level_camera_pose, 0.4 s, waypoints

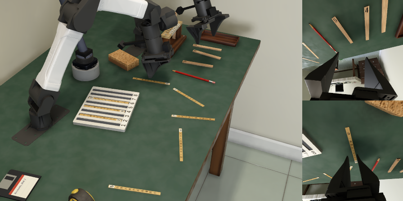R 7 789 1189, 25 97 -8, 27 1 96, 24. L 210 714 1324, 33 91 -25, 81 -14 57, 75. Camera 1626, 1 61 79, 100 -1 0
R502697547525597492527501596024 L553678581533591475581486557075

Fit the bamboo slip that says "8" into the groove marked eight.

R502698548525597492527501596024
